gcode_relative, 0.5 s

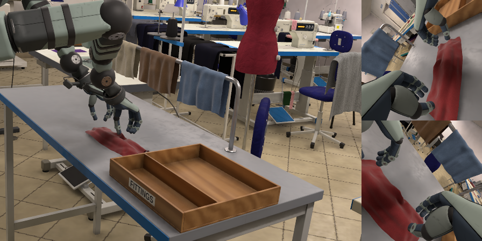R 531 -86 887, 0 0 -100, 100 10 0, 24, tips 12 21 105, 18 57 105, 3 58 105, -11 58 102. L 528 66 881, 2 -3 -100, -84 55 -3, 19, tips 13 -23 105, 18 -55 105, 3 -55 106, -10 -56 102. Base. Camera -175 -1245 1354, 59 75 -30, 80 -60 9

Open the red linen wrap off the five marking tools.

T1 G91 G1 X-14.1 Y-21.6 Z-8.4 A-0.2 B-0.5 C-0.9 S24.5
T2 G91 G1 X-16.1 Y5.6 Z-7.8 A0.9 B0.5 C17.2 S23.3
T2 M100 (thumb) -0.5 2.4 0.1
T2 M100 (index) 0.0 -2.0 0.0
T2 M100 (middle) 0.0 -2.9 0.0
T2 M100 (ring) 0.0 -1.0 0.0
